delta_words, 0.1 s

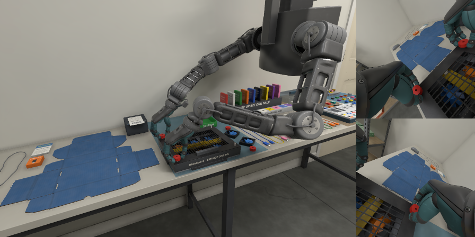R -103 426 831, 0 100 0, -96 0 -29, 22, tips 15 27 125, 21 63 126, 4 65 126, -12 61 122. L -34 426 644, 0 100 0, 99 0 12, 24, tips 15 -25 124, 21 -65 126, 4 -63 126, -12 -62 122. Base. Camera 1292, -2 38 92, 100 6 0

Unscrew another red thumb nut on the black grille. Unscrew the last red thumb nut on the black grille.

R right 1 ccw 6 close 17t501513497i500497498m500498499r500498500 L right 1 away 1 ccw 6 close 16t500493499i500505499m500501499r500503500 B500500500
